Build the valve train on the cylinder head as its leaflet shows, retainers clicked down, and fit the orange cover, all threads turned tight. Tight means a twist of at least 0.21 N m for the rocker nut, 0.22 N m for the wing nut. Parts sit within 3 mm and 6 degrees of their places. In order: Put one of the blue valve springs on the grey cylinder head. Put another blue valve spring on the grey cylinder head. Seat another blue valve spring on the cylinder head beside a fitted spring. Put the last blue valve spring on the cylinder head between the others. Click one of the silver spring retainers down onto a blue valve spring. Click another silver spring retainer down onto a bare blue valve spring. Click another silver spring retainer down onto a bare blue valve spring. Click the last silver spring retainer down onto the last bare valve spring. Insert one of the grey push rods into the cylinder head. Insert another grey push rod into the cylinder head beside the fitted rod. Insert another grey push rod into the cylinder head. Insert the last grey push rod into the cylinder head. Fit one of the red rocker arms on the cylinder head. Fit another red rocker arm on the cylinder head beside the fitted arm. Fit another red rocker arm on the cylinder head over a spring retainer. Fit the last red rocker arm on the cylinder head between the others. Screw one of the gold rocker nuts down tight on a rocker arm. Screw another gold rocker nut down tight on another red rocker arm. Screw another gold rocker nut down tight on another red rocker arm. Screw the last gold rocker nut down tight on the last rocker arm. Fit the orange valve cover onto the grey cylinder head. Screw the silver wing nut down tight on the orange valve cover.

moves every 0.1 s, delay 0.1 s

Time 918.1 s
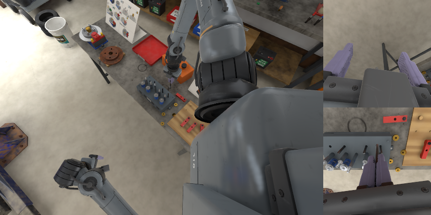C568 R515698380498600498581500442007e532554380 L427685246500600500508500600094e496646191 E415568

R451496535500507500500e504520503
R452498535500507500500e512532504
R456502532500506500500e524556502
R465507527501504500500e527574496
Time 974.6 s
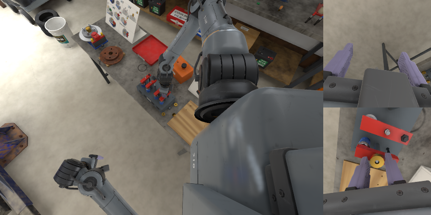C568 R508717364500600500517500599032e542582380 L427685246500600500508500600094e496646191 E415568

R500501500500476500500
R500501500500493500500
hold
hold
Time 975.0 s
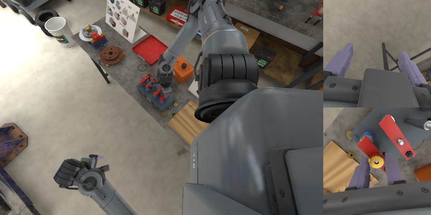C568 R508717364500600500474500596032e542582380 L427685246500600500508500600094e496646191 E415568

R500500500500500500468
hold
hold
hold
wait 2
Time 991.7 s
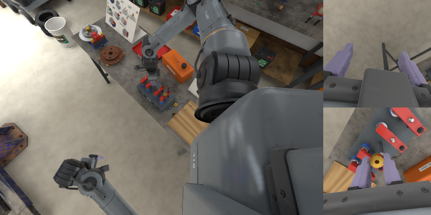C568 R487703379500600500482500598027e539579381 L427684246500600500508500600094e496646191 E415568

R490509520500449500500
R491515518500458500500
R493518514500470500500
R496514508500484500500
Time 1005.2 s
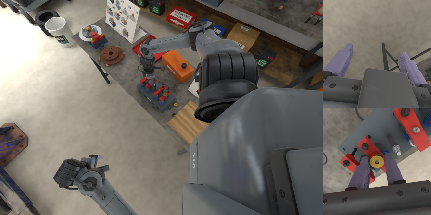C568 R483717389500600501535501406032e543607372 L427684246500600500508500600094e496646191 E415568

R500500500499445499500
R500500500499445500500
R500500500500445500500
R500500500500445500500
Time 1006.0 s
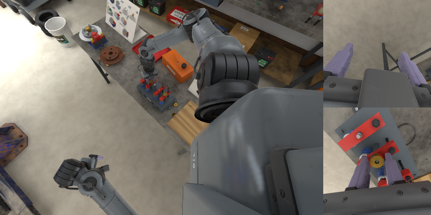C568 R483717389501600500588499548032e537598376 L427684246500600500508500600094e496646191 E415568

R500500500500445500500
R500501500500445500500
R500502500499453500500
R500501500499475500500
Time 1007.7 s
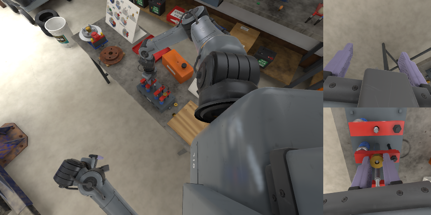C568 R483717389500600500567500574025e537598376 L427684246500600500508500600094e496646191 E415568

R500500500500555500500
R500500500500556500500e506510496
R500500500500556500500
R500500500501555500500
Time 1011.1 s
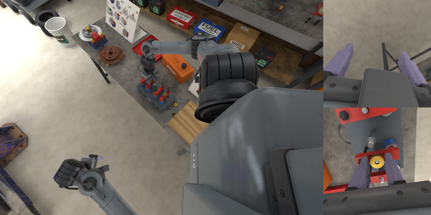C568 R483717389500600501435501424032e546616367 L427684246500600500508500600094e496646191 E415568

R500499501500445500500
R500500500500445500500
R500500499500445500500
R500500500500445500500
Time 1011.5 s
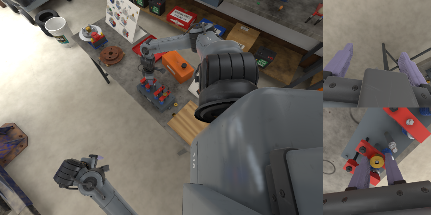C568 R483717389500600501515500401032e544609371 L427684246500600500508500600094e496646191 E415568

R500500500500445499500
R500500500500445499500
R500500500499445500500
R500499500499445500500
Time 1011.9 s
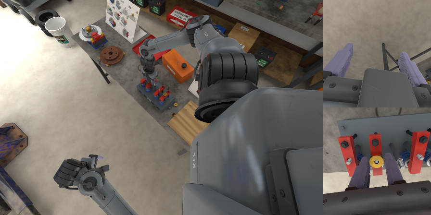C568 R483717389501600501585500447032e541603374 L427684246500600500508500600094e496646191 E415568

R500499500500445500500
R500500500500445500500
R500500500500445500500
R500500500499445500500
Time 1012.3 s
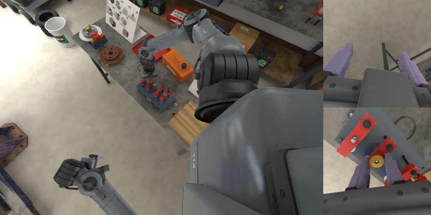C568 R483717389500600501596499529032e538599376 L427684246500600500508500600094e496646191 E415568

R500500500499445500500
R500500501500445500500
R500501500500445500500
R500502500500446500500
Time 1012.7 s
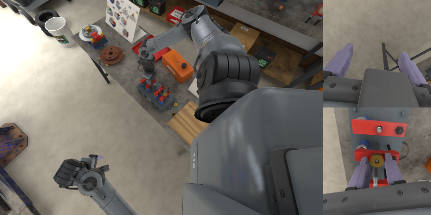C568 R483717389500600500541499591032e536597377 L427684246500600500508500600094e496646191 E415568

R500501500500464500500
R500500500500486500500
hold
hold
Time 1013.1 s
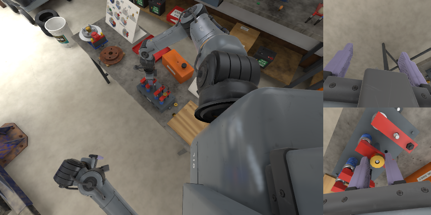C568 R483717389500600501499499600032e535596377 L427684246500600500508500600094e496646191 E415568

R500500500500501500468
hold
hold
hold
hold
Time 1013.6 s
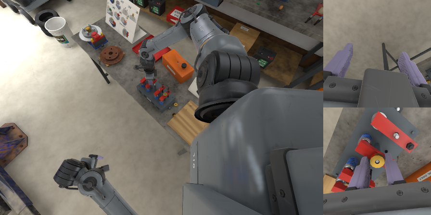C568 R483717389500600501499499600032e535596377 L427684246500600500508500600094e496646191 E415568

hold
R500500499500508500500
R500500499500529500500
R500500499500546500500
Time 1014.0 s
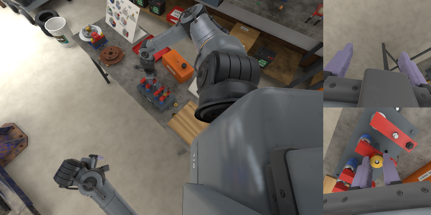C568 R483717389500600501505499600025e535596377 L427684246500600500508500600094e496646191 E415568

R500500500500551500500
R500500500500552500500
R500500500500553500500
R500500500501553500500e506508497
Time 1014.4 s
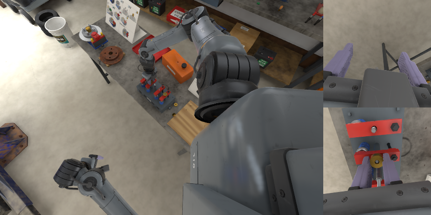C568 R483717389501600500572499570025e536598376 L427684246500600500508500600094e496646191 E415568

R500500500501552500500
R500500500501552500500
R500500501500552500500
R501500501500552500500
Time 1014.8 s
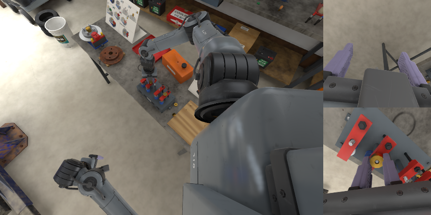C568 R483717389501600501600499496025e539601375 L427684246500600500508500600094e496646191 E415568

R501500500501552500500
R501500500501553500500
R501500500500553500500
R501500500500552500500
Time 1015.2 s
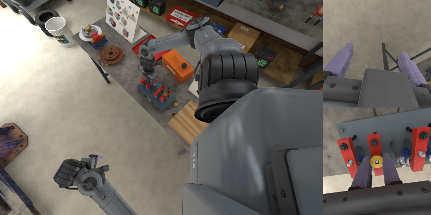C568 R483717389501600501566500425025e541605373 L427684246500600500508500600094e496646191 E415568

R501500500501552500500e508514492
R501500500501552500500
R502500500500552500500
R502500499500553500500
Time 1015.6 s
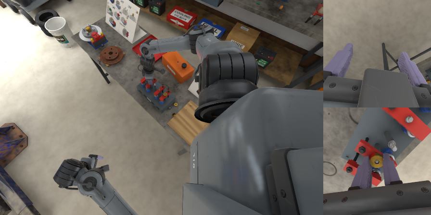C568 R483717389501600501491501400025e544611370 L427684246500600500508500600094e496646191 E415568

R501500499500553500500
R501500499500549500500
R501500499500541500500
R501500499500536500500
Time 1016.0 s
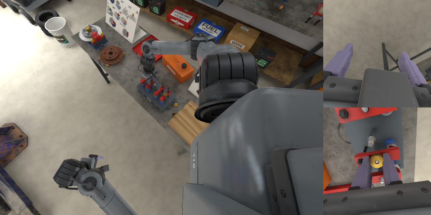C568 R483717389501600501422501437025e546617365 L427684246500600500508500600094e496646191 E415568

R501500498500534500500
R501500498500529500500
R500500499500516500500
hold
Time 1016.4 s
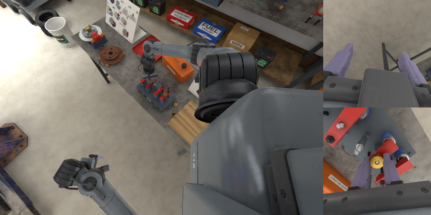C568 R483717389501600501402501482027e547622362 L427684246500600500508500600094e496646191 E415568

hold
R500500501500501500511
hold
hold
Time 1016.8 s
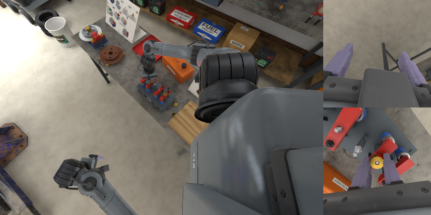C568 R483717389501600500401501486027e546622362 L427684246500600500508500600094e496646191 E415568

R500500500
R502494498
R507478495500498500500
R515469491500494500500e524481509
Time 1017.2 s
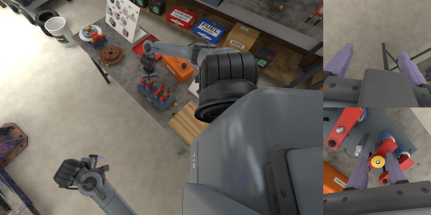C568 R484715388501600500401501486038e547622362 L427684246500600500508500600094e496646191 E415568

R525475485500488500500
R536488478499481500500
R545499471499473500500
R550507468500467500500
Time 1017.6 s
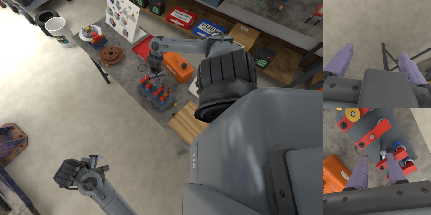C568 R497706380500600501407500464038e561614364 L427685246500600500508500600094e496646191 E415568

R551513468499465500500
R547517471499468500500
R537522477500476500500
R527531482500484500500
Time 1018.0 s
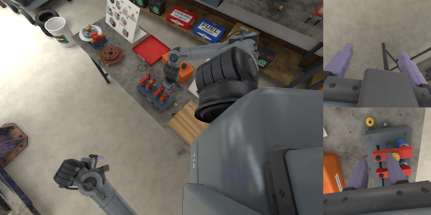C568 R518713367500600500436500423038e581607358 L427685246500600500508500600094e496646191 E415568

R519545487500490500500
R514554491500493501500
R512555492500495501500
R511550493500496500500
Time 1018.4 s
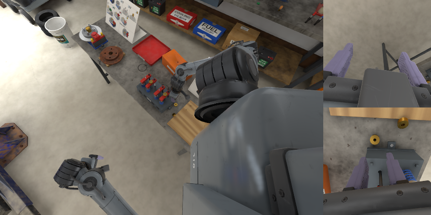C568 R526734362500600500448500415038e584613352 L427685246500600500508500600094e496646191 E415568

R506539495
R502526498500499500500
R501512500
hold
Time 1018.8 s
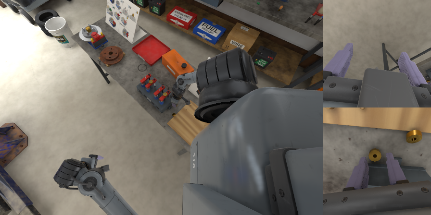C568 R529749360500600500451500413038e579623348 L427685246500600500508500600094e496646191 E415568

hold
hold
R501500501
R503501502501499500500
R502505502
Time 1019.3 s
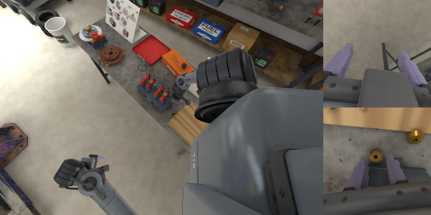C568 R529749360500600500451500413038e578623347 L427685246500600500508500600094e496646191 E415568

R501509501500500500500
R500510500
R500509500
R500506500
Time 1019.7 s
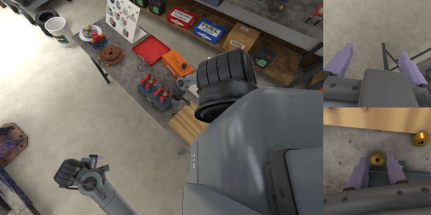C568 R530753360500600500451500413038e577625346 L427685246500600500508500600094e496646191 E415568

R499503500
hold
hold
R501500500
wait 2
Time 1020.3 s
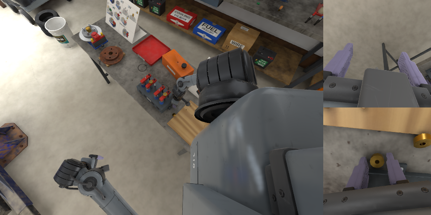C568 R530754360500600500451500413038e576626346 L427685246500600500508500600094e496646191 E415568

hold
R500500500500500500462
hold
hold
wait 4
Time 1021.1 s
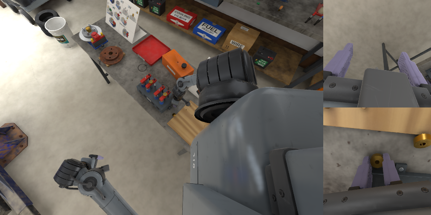C568 R530754360500600500451500413025e576626346 L427685246500600500508500600094e496646191 E415568

hold
R499490501500499500500
R499471501500498500500
R496454504500495500500e515468520
R492444507500489500500
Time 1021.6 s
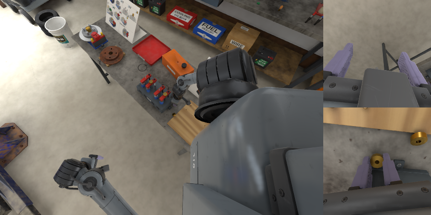C568 R529748361500600501453500412025e579622348 L427684246500600500508500600094e496646191 E415568

R488439508500484500500
R487438508499482500500
R485446509499475500500e502472515
R481460512500465499500e501494503
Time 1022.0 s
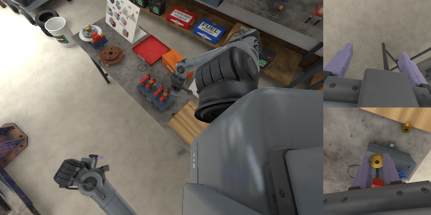C568 R525722364499600501473501404025e583603360 L427685246500600500508500600094e496646191 E415568

R478474515500456499500e495510498
R476485517500448500500e483504509
R476491517500445500500e477495517
R477492516500444500500e475493518
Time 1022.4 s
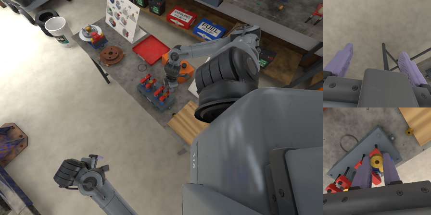C568 R516709370500600500538500407025e580602362 L427685246500600500508500600094e496646191 E415568

R478493514500445500500e473486520
R479494514500445500500e471481521
R479493515500444500500e469476521
R480493514500444500500
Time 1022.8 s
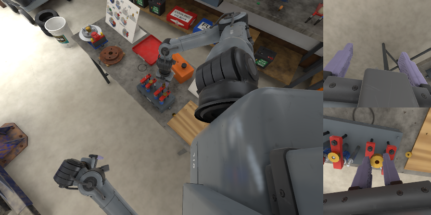C568 R506706377500600500595500468025e568596371 L427684246500600500508500600094e496646191 E415568

R480495514500444500500
R480497514500444500500e466478513
R479497513500446500500e471487508
R480499513500449500500e479499503
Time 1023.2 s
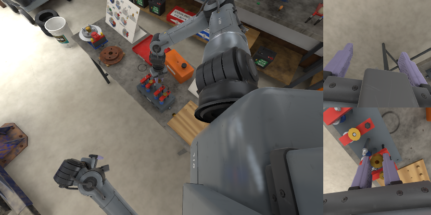C568 R497704383500600500585500552025e552585378 L427684246500600500508500600094e496646191 E415568

R481501513500451500500e486508500
R480502514500451500500e488515498
R479504514500451500500e488521496
R476506515500450500500e487527493
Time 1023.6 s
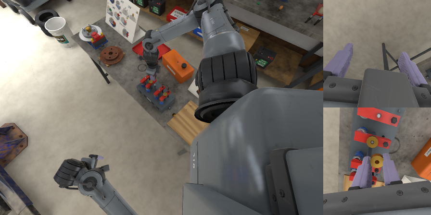C568 R488704389500600500524499597025e545588379 L427685246500600500508500600094e496646191 E415568

R474508516500450500500e480527492
R474511516500456500500e475522492
R476514515500465500500e473520491
R485512509500479500500
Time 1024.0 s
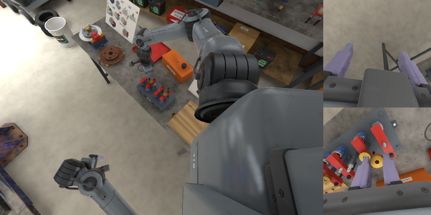C568 R477708396500600500453500588025e536600376 L427685246500600500508500600094e496646191 E415568

R494507504500492500500
R500503502
hold
hold
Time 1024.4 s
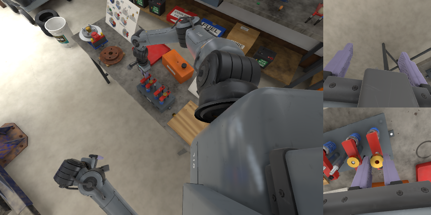C568 R473712399501600500437500578025e530604373 L427685246500600500508500600094e496646191 E415568

R499503500
R499506500501500501500
R500507499
R501507500
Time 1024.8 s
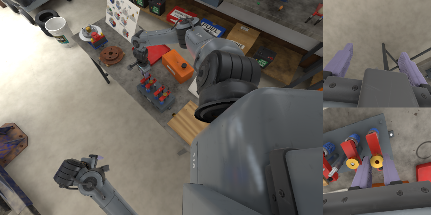C568 R473713399500600500437500578025e530605373 L427685246500600500508500600094e496646191 E415568

R500507501
R499507500
hold
hold
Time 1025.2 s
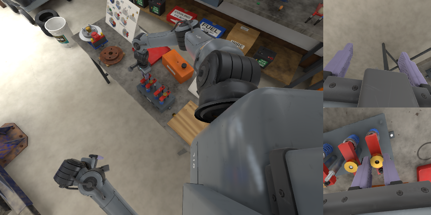C568 R473716399500600501437499578025e529607372 L427685246500600500508500600094e496646191 E415568

R499501500500524500500
R499501500500548500500
R499501500500556501500
R499501500500557501500
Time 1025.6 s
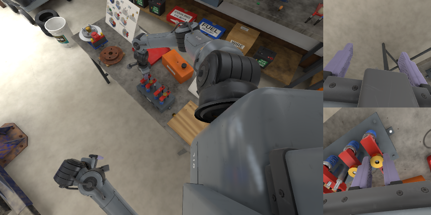C568 R473716399500600501468500595025e529608371 L427685246500600500508500600094e496646191 E415568

R499501500500557500500e503512493
R499501500500557501500
R499501500501557501500
R499501500500557500500e503514491
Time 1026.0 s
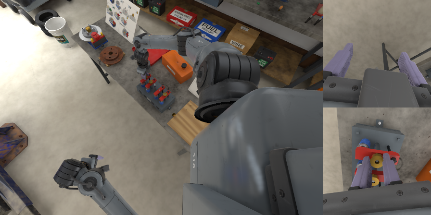C568 R473716399500600500552500585025e531613369 L427685246500600500508500600094e496646191 E415568

R499501500500557501500
R499501500500557501500
R499501500500557501500
R499501500500557501500
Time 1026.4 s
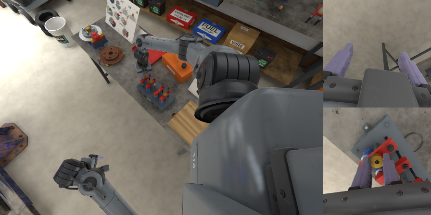C568 R473716399500600501599500515025e532618365 L427684246500600500508500600094e496646191 E415568

R499501500500557501500e500515488
R499501500500557501500
R499501500500557501500
R499501500500557501500
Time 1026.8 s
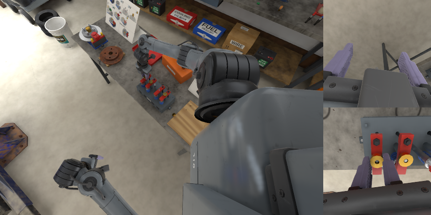C568 R473716399500600501575500434025e533624361 L427684246500600500508500600094e496646191 E415568

R499500500500557501500
R499500500500557501500e497516484
R499500500500557501500
R499500500500557501500
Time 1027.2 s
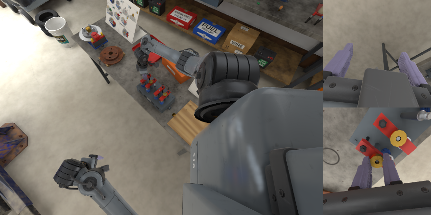C568 R473717399500600501497501400025e532630355 L427685246500600500508500600094e496646191 E415568

R499500500500557501500
R499500500500557501500
R499500500500557501500
R498500500500556501500
